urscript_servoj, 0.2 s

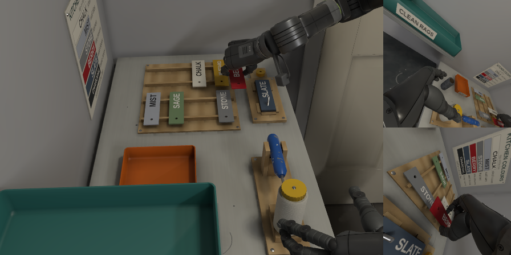R joints -7 55 -5 119 3 -90 32, 346 -503 74, -20 -55 -81, 94 -35 1, 21, tips 15 22 124, 15 71 125, 6 45 62, -10 43 56, -22 42 51. L joints 29 27 -17 103 69 -60 58, 511 77 233, -6 -94 -33, -98 0 19, 96, tips 15 12 123, 21 -106 124, 4 -106 125, -13 -107 122, -28 -104 102. Torso joints 396. Base. Camera 809 358 721, -27 -71 -66, -93 38 -3
servoj([-0.1303, 0.9561, -0.0841, 2.0839, 0.0604, -1.5706, 0.5590]) # right
rq_move(198) # right
set_thumb([0.015, 0.022, 0.124]) # right
set_index([0.015, 0.071, 0.125]) # right
set_middle([0.006, 0.045, 0.062]) # right
set_ring([-0.010, 0.043, 0.056]) # right
set_little([-0.022, 0.042, 0.051]) # right
servoj([0.5031, 0.4737, -0.2980, 1.8032, 1.2051, -1.0523, 1.0141]) # left
rq_move(0) # left
set_thumb([0.015, 0.012, 0.123]) # left
set_index([0.021, -0.106, 0.124]) # left
set_middle([0.004, -0.106, 0.125]) # left
set_ring([-0.013, -0.107, 0.122]) # left
set_little([-0.028, -0.104, 0.102]) # left
set_torso([0.396])
set_base([0.000, 0.000, 0.0000])

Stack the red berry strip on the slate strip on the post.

servoj([-0.2495, 0.9403, -0.0997, 2.2552, -0.0142, -1.6758, 0.6429]) # right
rq_move(238) # right
set_thumb([0.016, 0.039, 0.120]) # right
set_index([0.017, 0.054, 0.121]) # right
set_middle([0.006, 0.044, 0.063]) # right
set_ring([-0.011, 0.043, 0.056]) # right
servoj([0.5029, 0.4738, -0.2981, 1.8037, 1.2039, -1.0523, 1.0150]) # left
set_base([0.000, 0.000, 0.0001])
